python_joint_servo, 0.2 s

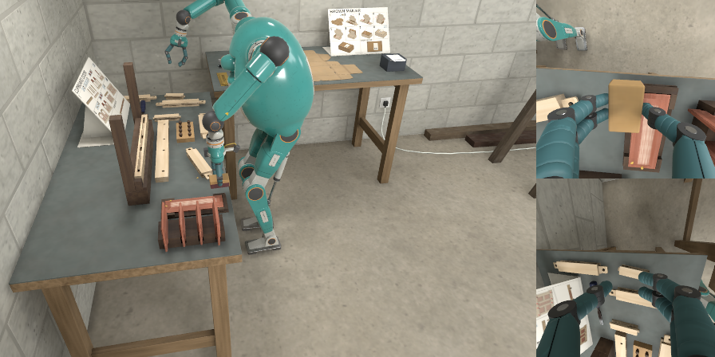R joints 96 112 -90 129 88 -60 -142, 397 -400 946, 28 1 -96, -96 -3 -28, 35, tips 0 -27 146, 12 25 147, -12 25 147. L joints 39 120 -68 107 116 -46 -97, 266 572 842, -3 -4 -100, -1 100 -4, 39, tips 0 28 145, 12 -28 146, -12 -28 146. Torso joints 453. Base. Camera 341 1822 1703, -17 -80 -57, -98 19 1
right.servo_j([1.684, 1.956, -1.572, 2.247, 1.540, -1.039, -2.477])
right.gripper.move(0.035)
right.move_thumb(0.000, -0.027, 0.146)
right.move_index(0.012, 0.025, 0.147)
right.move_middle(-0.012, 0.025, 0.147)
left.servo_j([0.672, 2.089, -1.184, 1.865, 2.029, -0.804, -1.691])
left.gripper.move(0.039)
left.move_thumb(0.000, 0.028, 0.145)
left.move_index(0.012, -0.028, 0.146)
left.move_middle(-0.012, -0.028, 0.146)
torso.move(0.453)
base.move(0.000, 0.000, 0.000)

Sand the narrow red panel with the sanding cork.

right.servo_j([1.685, 1.957, -1.572, 2.246, 1.541, -1.040, -2.479])
right.move_index(0.012, 0.026, 0.147)
left.servo_j([0.741, 2.100, -1.293, 1.791, 2.065, -0.793, -1.799])
left.gripper.move(0.024)
left.move_thumb(0.000, -0.001, 0.134)
left.move_index(0.012, -0.005, 0.139)
left.move_middle(-0.012, -0.005, 0.139)
